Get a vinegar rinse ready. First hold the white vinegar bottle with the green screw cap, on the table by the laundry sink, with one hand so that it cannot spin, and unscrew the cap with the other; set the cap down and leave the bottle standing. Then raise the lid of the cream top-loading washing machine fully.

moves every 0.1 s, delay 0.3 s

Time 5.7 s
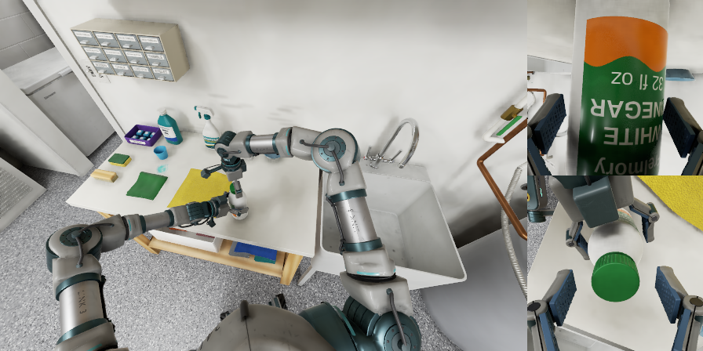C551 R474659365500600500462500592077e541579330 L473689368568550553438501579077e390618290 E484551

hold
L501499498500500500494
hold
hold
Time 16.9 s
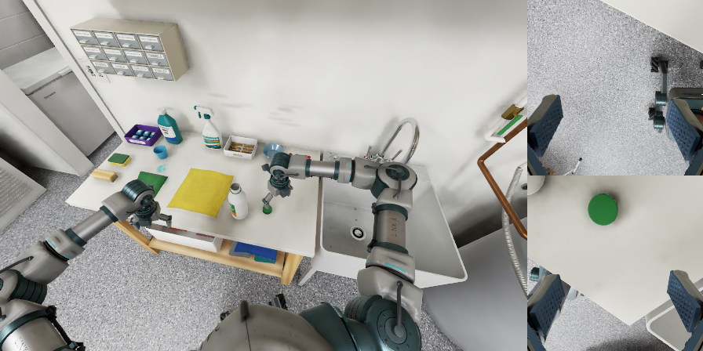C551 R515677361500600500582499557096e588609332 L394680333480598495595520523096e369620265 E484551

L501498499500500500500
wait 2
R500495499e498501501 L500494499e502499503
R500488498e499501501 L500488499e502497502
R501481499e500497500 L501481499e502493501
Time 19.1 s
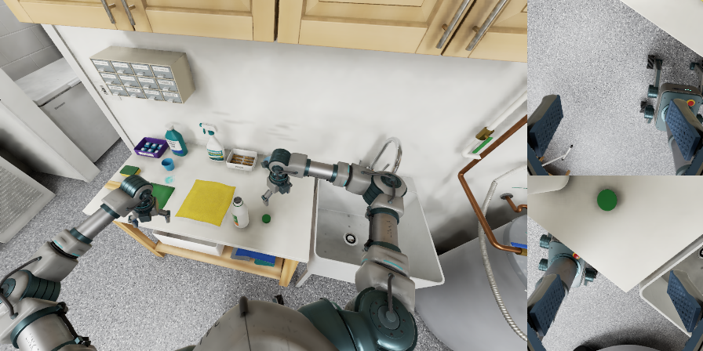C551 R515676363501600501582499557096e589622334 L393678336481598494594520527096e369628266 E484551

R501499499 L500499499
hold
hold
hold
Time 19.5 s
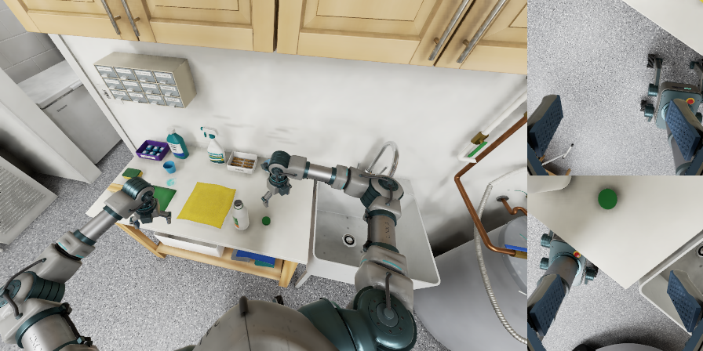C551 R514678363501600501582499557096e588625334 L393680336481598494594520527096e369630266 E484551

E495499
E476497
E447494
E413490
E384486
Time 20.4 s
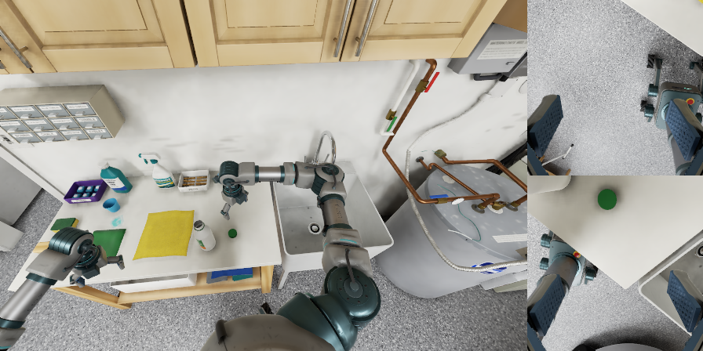C548 R454678355500600501548499588096e533626362 L357681276485598486572520566096e367631203 E457548

E378485
E406489
E441493
hold
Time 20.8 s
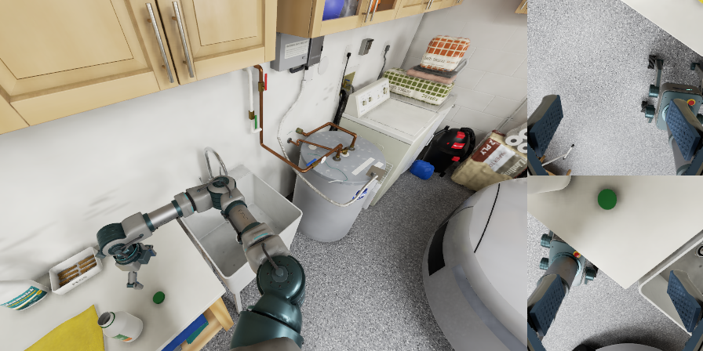C543 R390680304500600501488499599096e451628355 L358682183496598479520521596096e408632130 E422543

hold
hold
hold
hold
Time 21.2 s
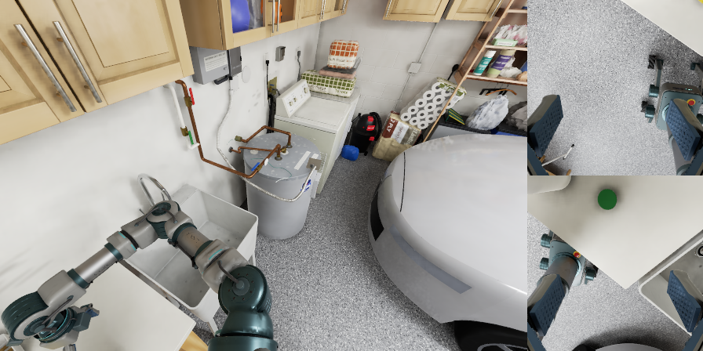C542 R377680280500600501469499595096e426628342 L370683155500598479500521598096e430633113 E410542

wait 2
B499497496
B497490488
B494480478
B491471468
B488463459
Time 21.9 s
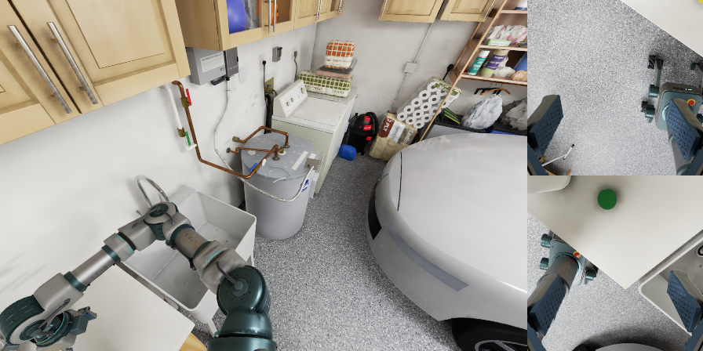C542 R377680280500600501468499595096e427628345 L370683155500598479500521598096e430633116 E410542

B485456451
B482449443
R502499504499500500500 B480445436
B479442431
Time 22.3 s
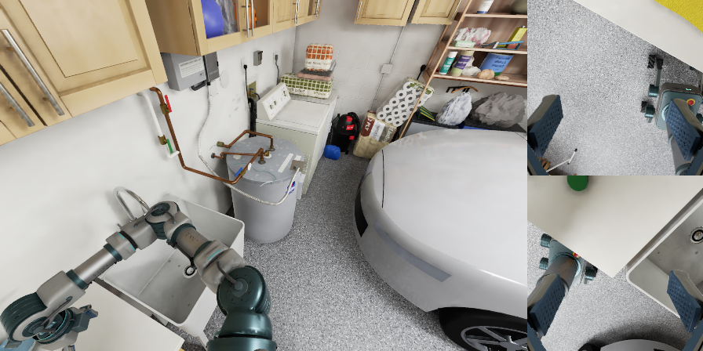C541 R378680283500600501468498595096e431628353 L371683159500598480500520598096e428633123 E410542

B477439427
B476436425
R503497497 B475435423
B475435424
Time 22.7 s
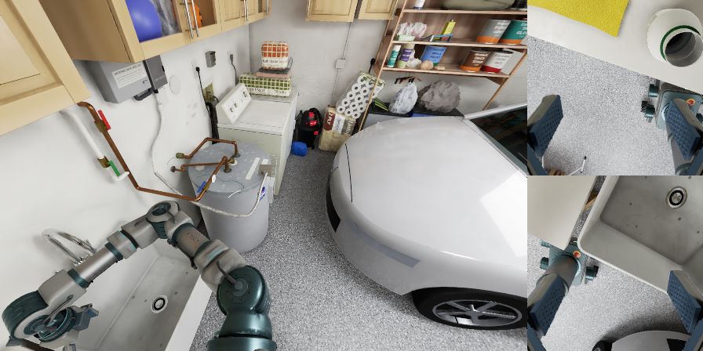C542 R378681281500600500468500595096e432628349 L371683157500598479500521598096e429633120 E410542

B476437427
B478439429
B479443433
B481448439
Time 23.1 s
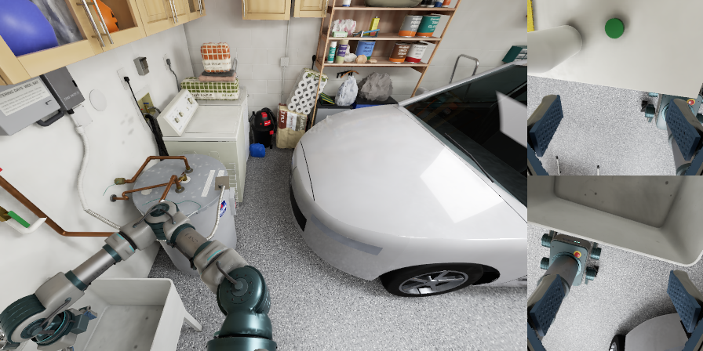C542 R378680279500600500468500595096e431628347 L371683155500598479500521598096e429633118 E410542

B483453446
B487460454
B489468462
B492477472
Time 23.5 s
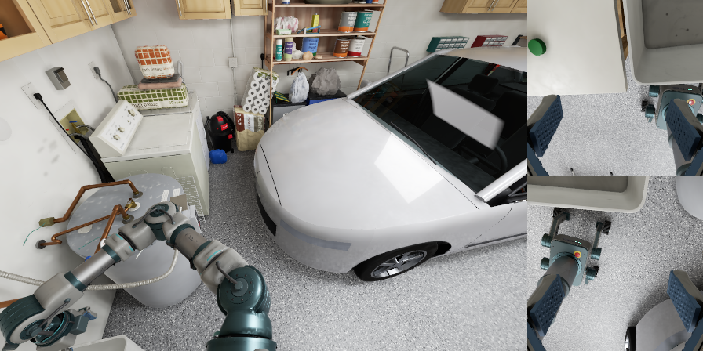C542 R378681278500600500468500595096e429628343 L370682154500598478500522598096e430633114 E410542

B495485483
B498493492
hold
hold
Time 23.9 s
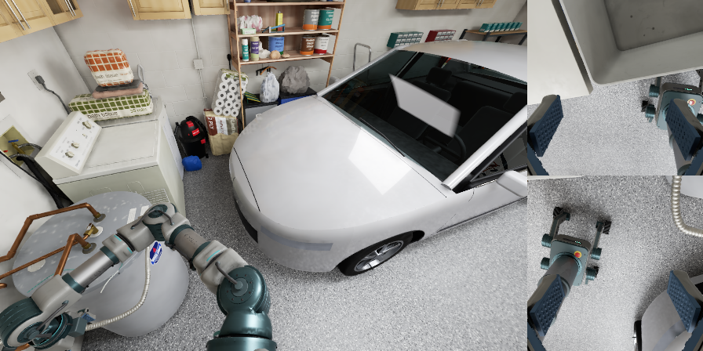C542 R377680276500600500468500595096e425628337 L370682152500598478500522598096e431633109 E410542

hold
hold
hold
hold
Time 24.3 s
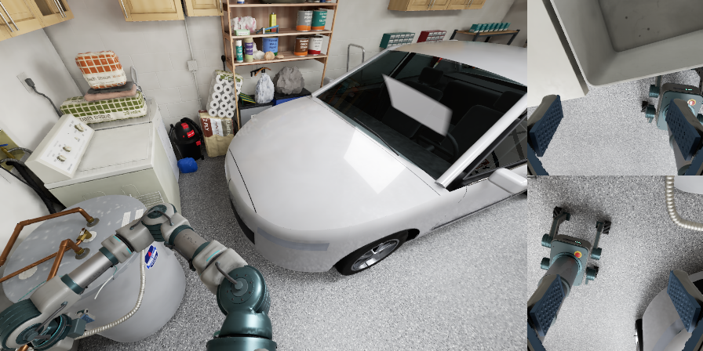C542 R377680278500600501468499595096e425628340 L370683153500598479500521598096e431633111 E410542

hold
hold
hold
E501500
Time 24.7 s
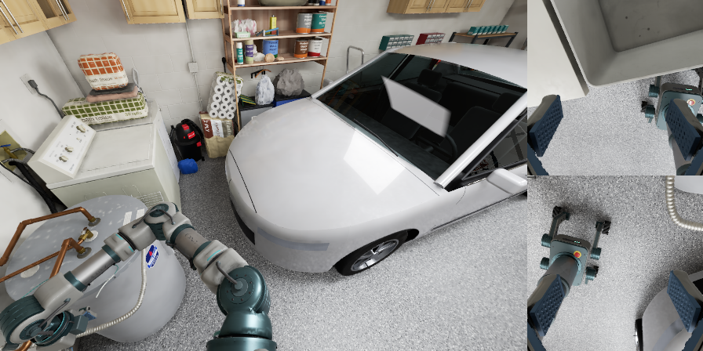C542 R377680279500600501468499595096e426628343 L370683155500598479500521598096e430633113 E410542

E511501
E531503
E558505
E587508
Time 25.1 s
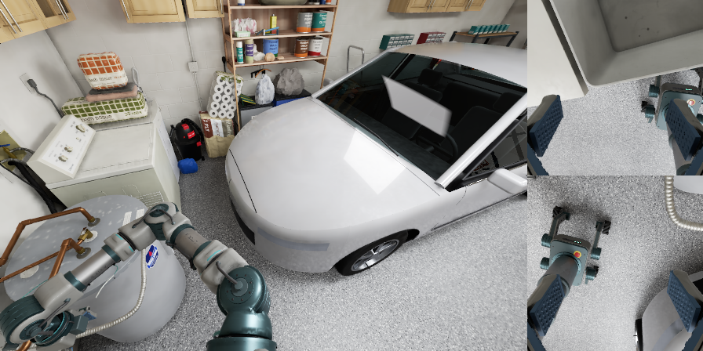C542 R377680280500600500468499595096e426628342 L370683155500598479500521598096e430633113 E410542

E613510
E636512
E654514
E665515
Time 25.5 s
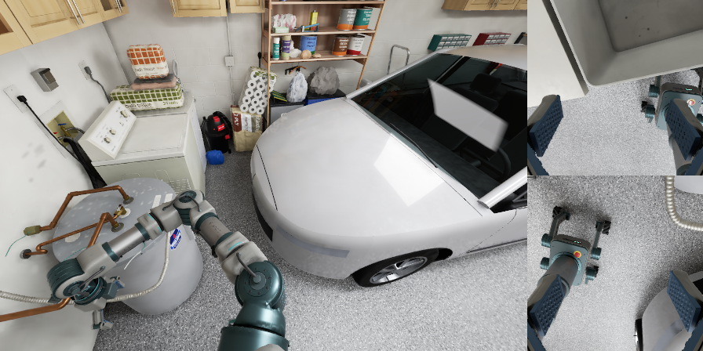C543 R394680310500600501494499600096e458628358 L355682191495598480525521594096e403632135 E425543

E670516
E669515
E661515
E646513
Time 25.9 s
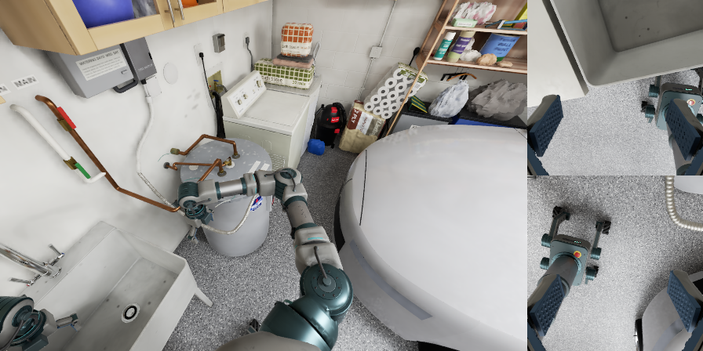C547 R466679358500600501556499583096e545626358 L362681289483598487578521559096e365631216 E463547

E625511
E599509
E570506
E540504
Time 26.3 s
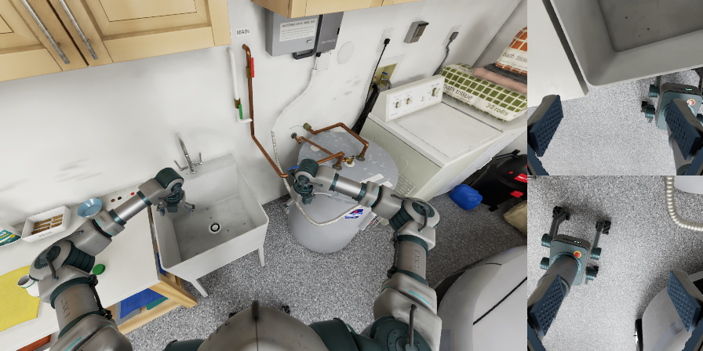C551 R555677352501600500596499528096e616625301 L431680364479598501598521496096e387630305 E502550

hold
hold
hold
hold
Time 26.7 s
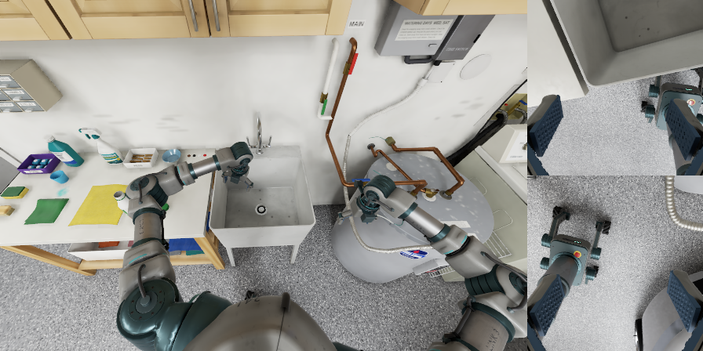C552 R588677331501600500600499499096e631625265 L473679379480598507592521468096e414629336 E519552

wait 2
B500499499
B503497495
B509493488
B515488480
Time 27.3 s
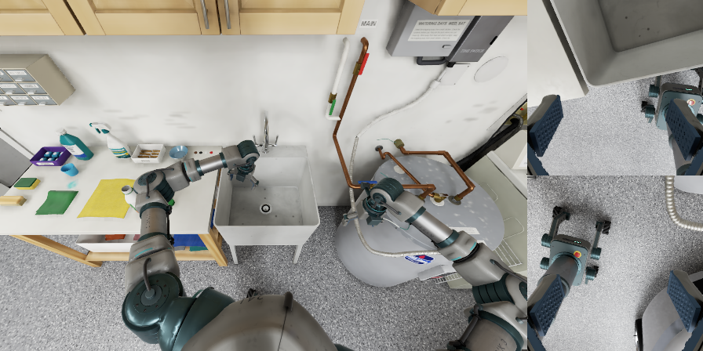C552 R589677330501600500600499497096e632625263 L475679379480598507592521467096e415629337 E520552

B520483472
B526478464
B531474457
B535470450
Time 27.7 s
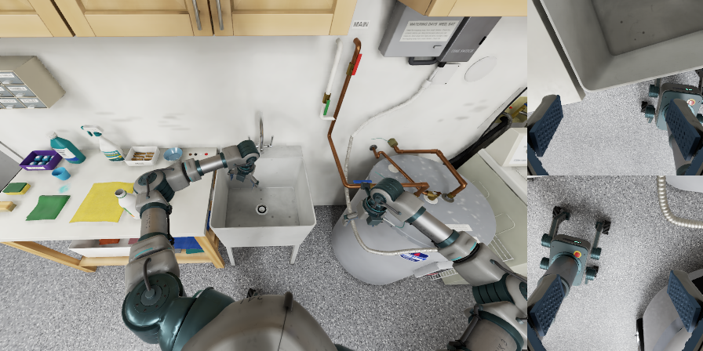C552 R591676330501600500600499498096e637625262 L477679379481598507592520467096e421629339 E520552

B539466444
B543463438
B546460433
B548457429
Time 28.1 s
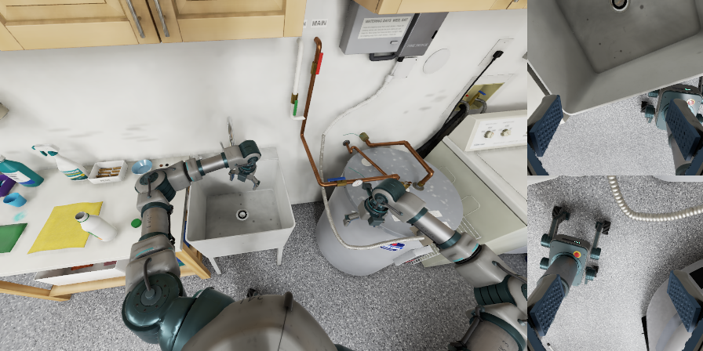C552 R591677330501600500600499497096e638625260 L477679379481598507592521467096e423629340 E520552

R502499498 B550455426
B552453424
B553452422
B554452421
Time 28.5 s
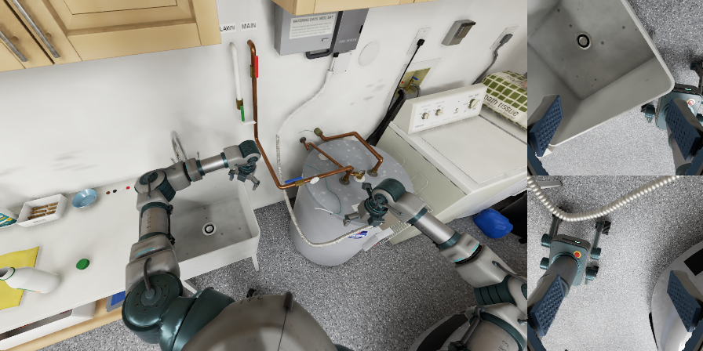C552 R591677329501600500600499497096e639625259 L477679379480598507592521467096e424629341 E520552

B554452421
B553452422
B551453424
B549455427
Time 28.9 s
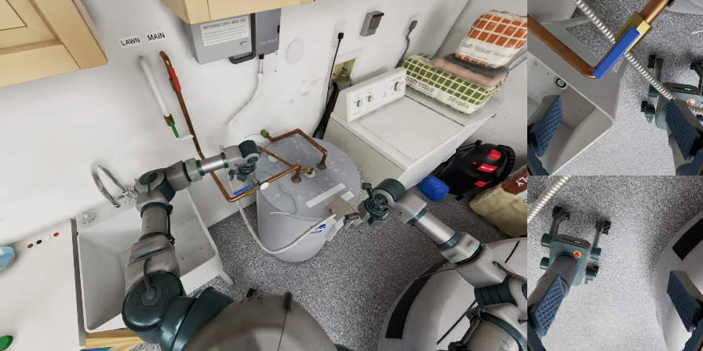C552 R591677329501600500600499497096e638625259 L476679379480598507592521467096e423629341 E520552

B547458430
B545461435
B541464440
B537467446
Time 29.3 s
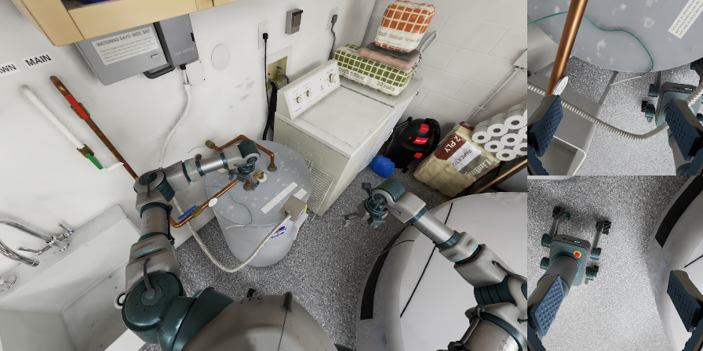C552 R590677329500600500600500497096e636625260 L475679379480598507592521467096e421629340 E520552

B533472452
B528477459
B524481466
B518485475
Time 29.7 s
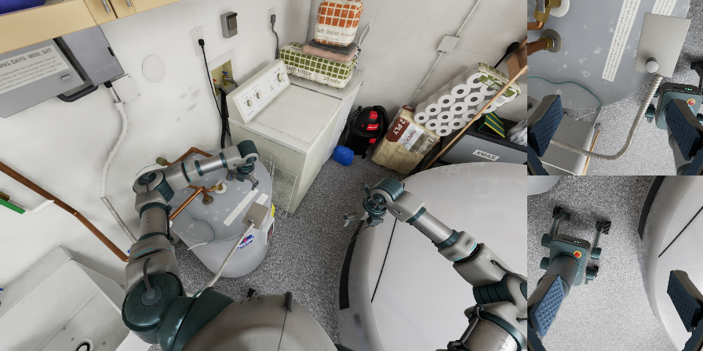C552 R589677330500600500600500498096e633625261 L474679379480598507592521467096e417629339 E520552

B512490483
B506495491
hold
hold
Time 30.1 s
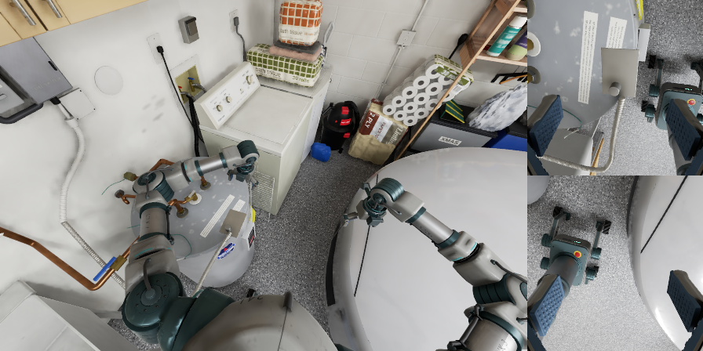C552 R588677330500600500600500498096e630625262 L473679379480598507592521467096e413629337 E520552

hold
hold
hold
hold
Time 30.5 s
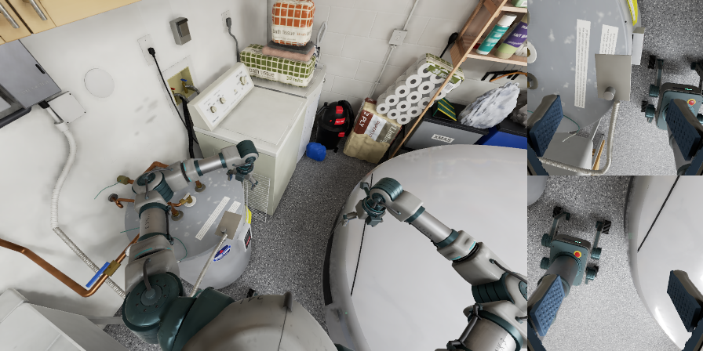C552 R588677330501600500600499498096e631625264 L474679380480598507592521467096e413629337 E520552

hold
hold
hold
hold
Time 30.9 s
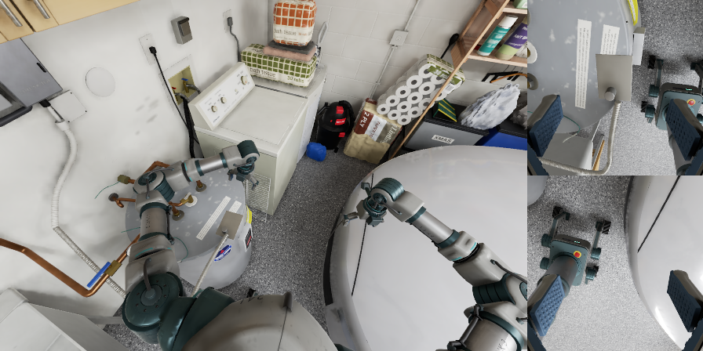C552 R590677330501600500600499497096e632625263 L475679379480598507592521467096e415629337 E520552

B501500500
B505500500
B511500499
B517501499
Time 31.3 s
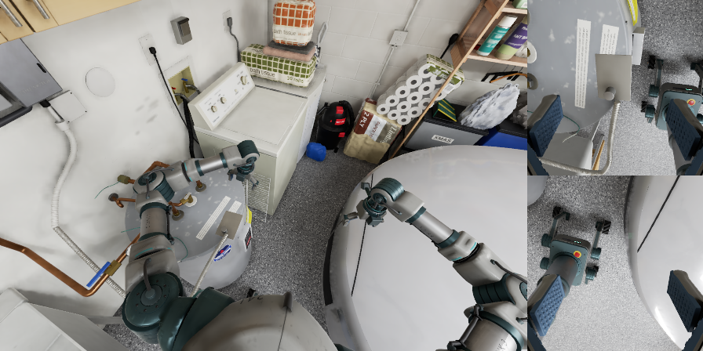C552 R589677330501600500600499497096e632625263 L475679379480598507592521467096e415629337 E520552

B522501499
B528501499
B533501498
B538501498
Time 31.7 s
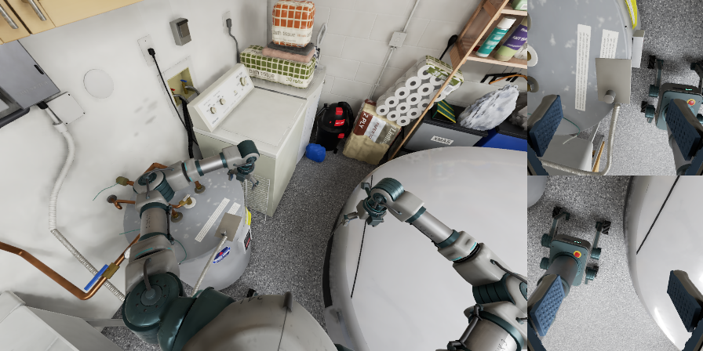C552 R590677331501600500600499497096e632625265 L475679380480598507592521467096e416629340 E520552

B543501498
B547501498
B552502497
B555502497
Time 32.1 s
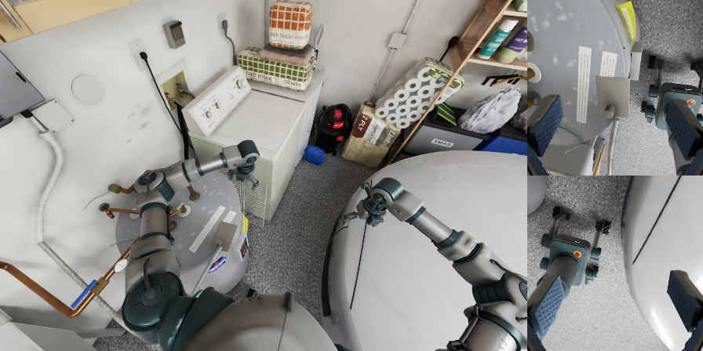C552 R590677331501600500600499498096e633625266 L475679380480598507592521467096e416629340 E520552

B559502497
B562502497
B566502497
B568502496
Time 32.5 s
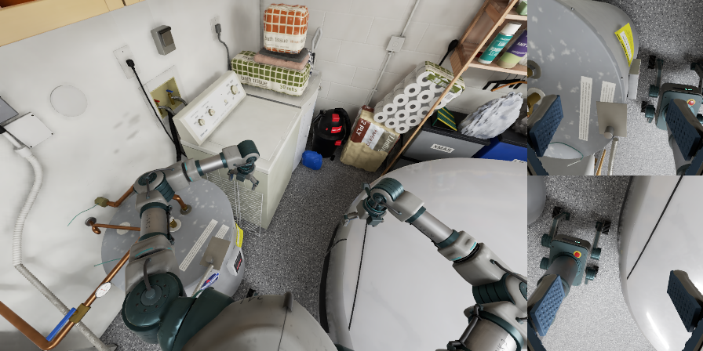C552 R589677330501600500600499497096e633625266 L475679380480598507592521467096e416629341 E520552

B571502496
B573502496
B573502497
B573502497
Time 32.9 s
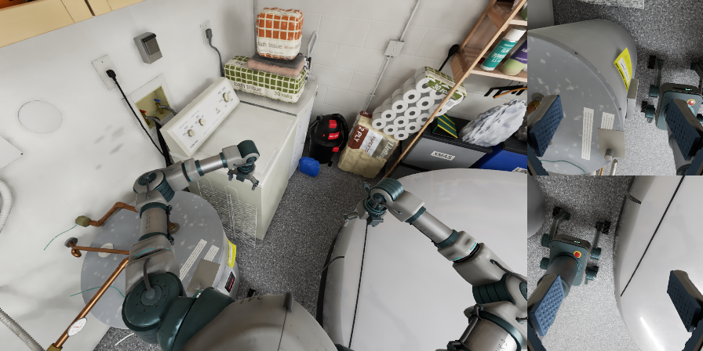C552 R590677330501600500600499497096e633625267 L475679380480598507592521467096e417629341 E520552

B575502496
B575502496
B574503496
B572503496
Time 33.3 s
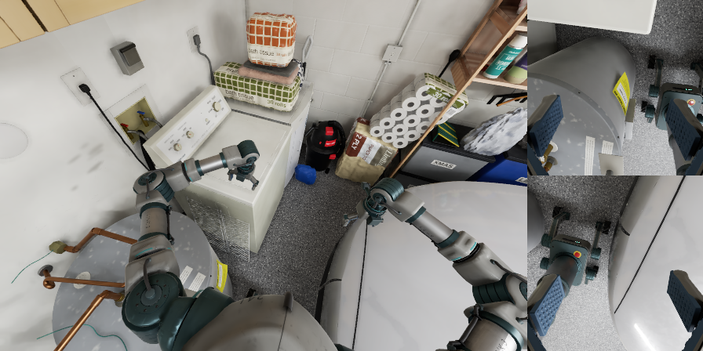C552 R589677330501600500600499497096e633625267 L475679379480598507592521467096e416629341 E520552

B571502496
B570502497
B569502497
B565502497
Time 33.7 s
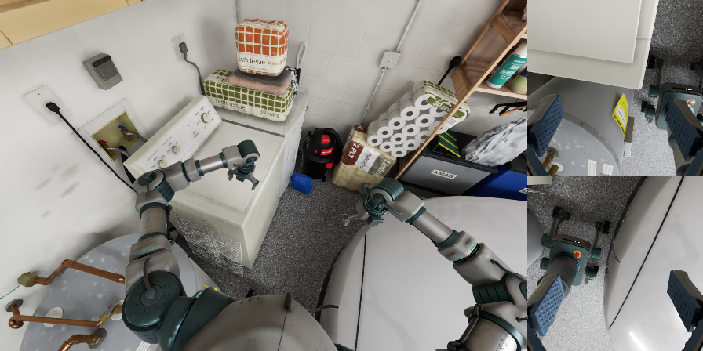C552 R589677330501600500600499497096e633625266 L475679379480598507592521467096e416629340 E520552

B562501497
B558502497
B555502497
B552502497
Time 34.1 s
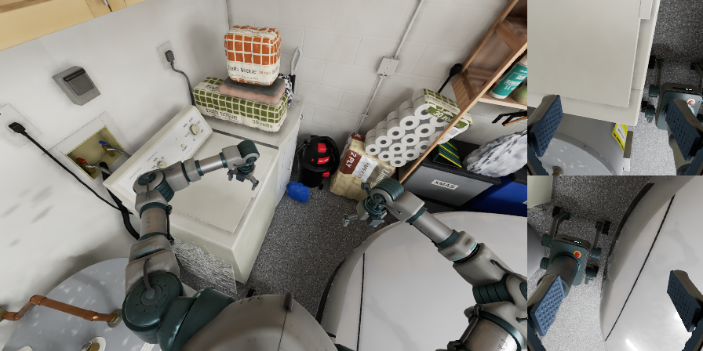C552 R589677330501600500600499497096e633625265 L475679379480598507592521467096e416629339 E520552

B546501497
B542501498
B537501498
B532501498
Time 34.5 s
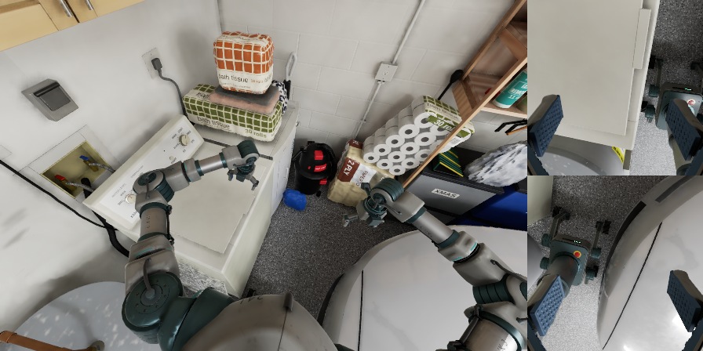C552 R589677330501600500600499497096e632625264 L475679379480598507592521467096e415629339 E520552

B526501499
B521501499
B515500499
B510500500
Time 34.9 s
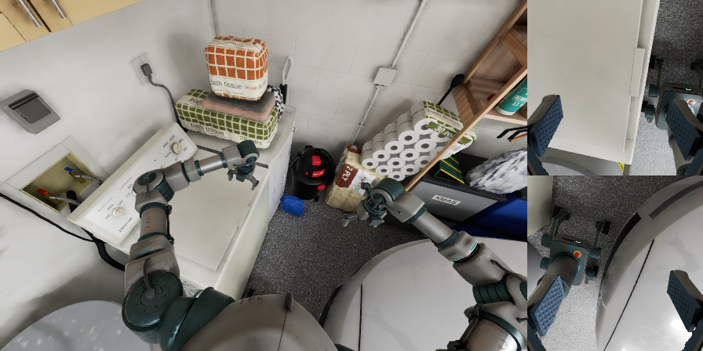C552 R589677330501600500600499498096e632625263 L475679379480598507592521467096e415629337 E520552

hold
hold
hold
L498505496
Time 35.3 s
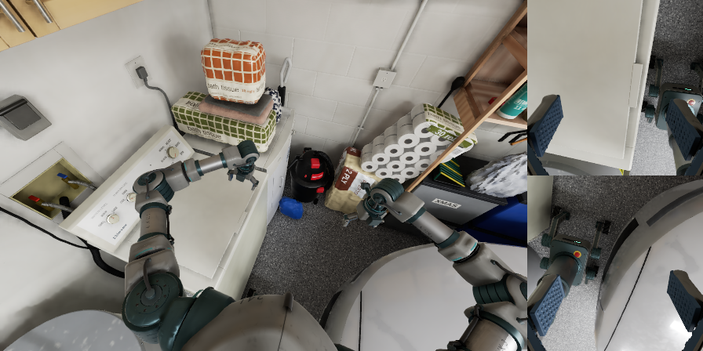C552 R589677330501600500600499497096e632625262 L475679379480598507592521467096e415629336 E520552

L497514495
L494526491499500499500
L491536487
L488543484500500498500
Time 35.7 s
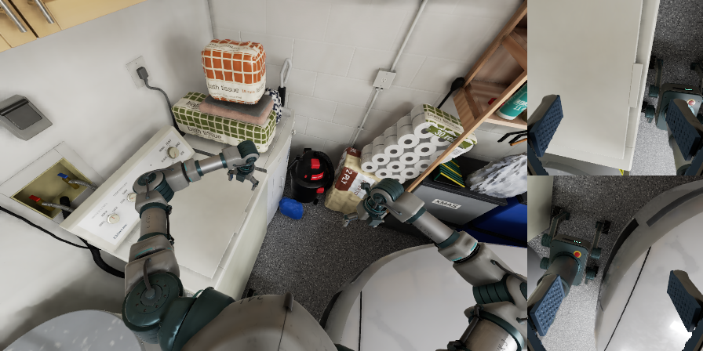C552 R589677330501600500600499497096e632625263 L474681379480598507592521467096e414631337 E520552

L488545483500500498500
L488546483499501498500
L489545484499501498500
L490544484500500498500
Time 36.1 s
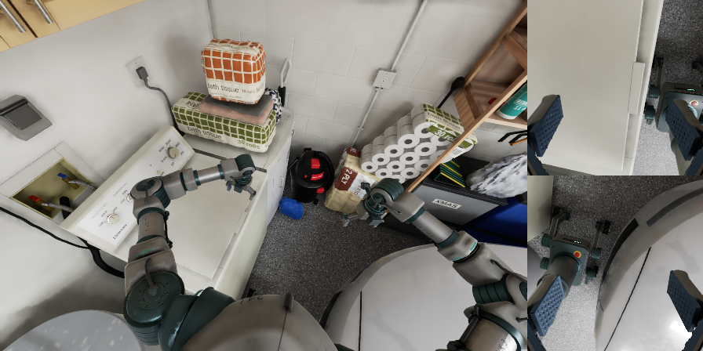C552 R589677330501600500600499497096e632625263 L470698374482598507592519467096e408638332 E520552

L491540485500500498500
L493529488
L495517493
L497508496
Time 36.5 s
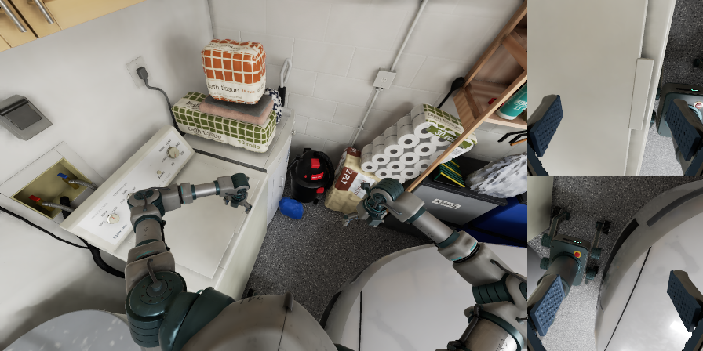C552 R589677330501600500600499497096e632625263 L466718367484599506592517466096e405645327 E520552

hold
hold
hold
hold
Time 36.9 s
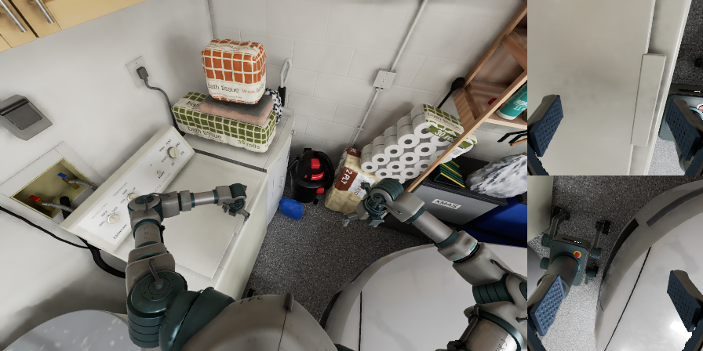C552 R589677330501600500600499497096e632625263 L464726365485599506592516465096e404647326 E520552

hold
L500497498
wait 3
L499508499499500498500
L497517499499500496500
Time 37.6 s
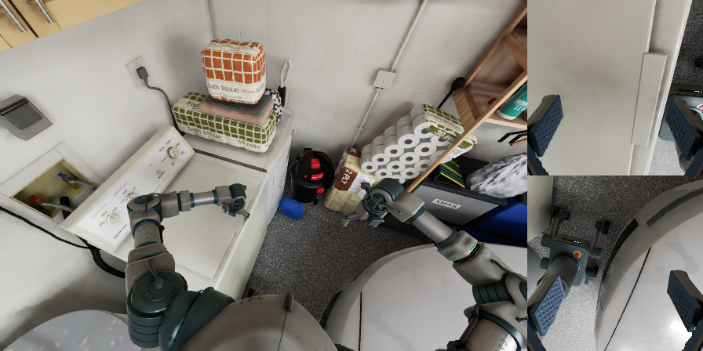C552 R589677330501600500600499497096e632625263 L464725365485599506593516466096e404646326 E520552

L496517499499500497500
L497511499
L497506500
L495502501
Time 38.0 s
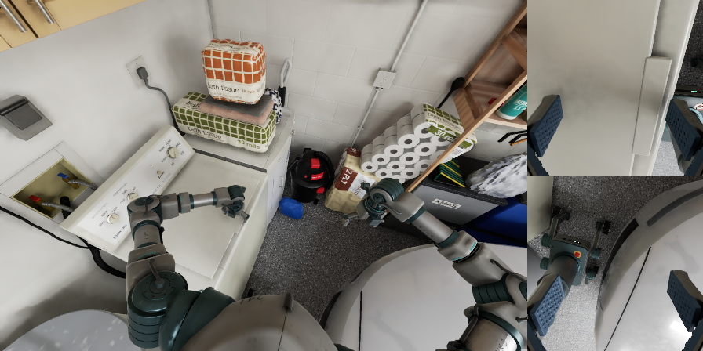C552 R589677330501600500600499497096e632625263 L463731365489599504593512465096e404648325 E520552

L492500502
L489500503501500502500
L486498504501499503500
L484497505502499505500
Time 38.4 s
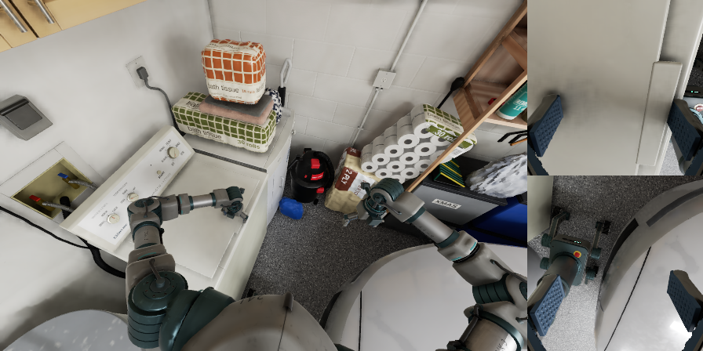C552 R589677330501600500600499497096e631625263 L462733365490599504593511465096e403649325 E520552

L484494505503500508500
L484490505504500510500e505494506
L485487505505499511500
L486484504505499512500
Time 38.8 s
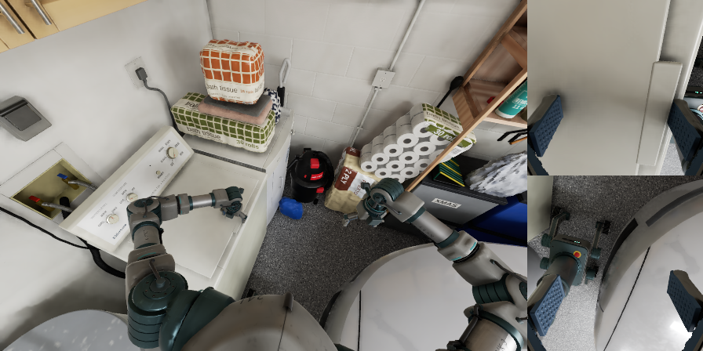C552 R588677331500600500600500497096e629625264 L459732366485599506592516465096e401649326 E520552

L487481504505499512500
L487479504505500511500
L488475503504500509500
L489473503503499506500
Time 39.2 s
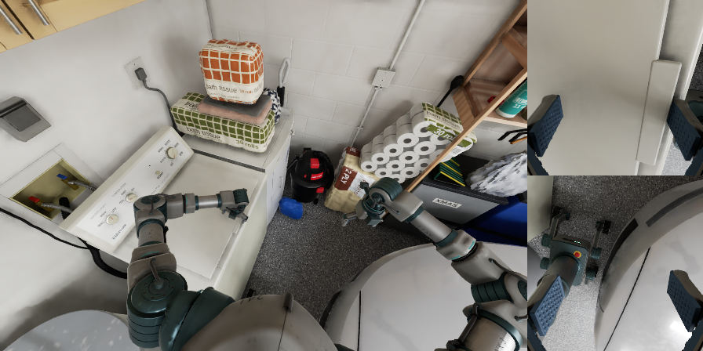C552 R587677330500600500600500498096e628624263 L459729365469594511588533467096e405649328 E520552

L488481503501499503500
L489496503500499502500
L489499503
hold
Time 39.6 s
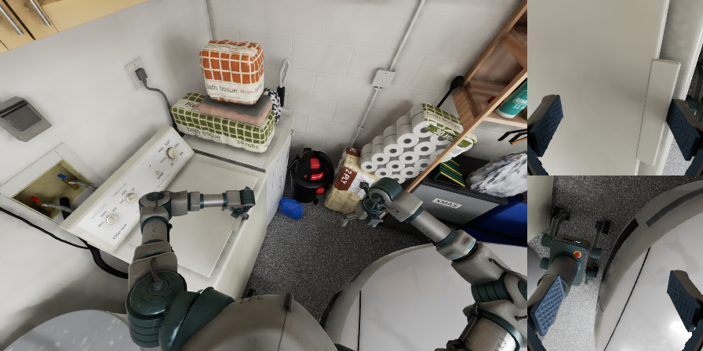C552 R587677331500600500600500498096e628625265 L460722366461591516585542468096e408647331 E520552

L489496503
L489488502
L488479503501499503500
L488471503
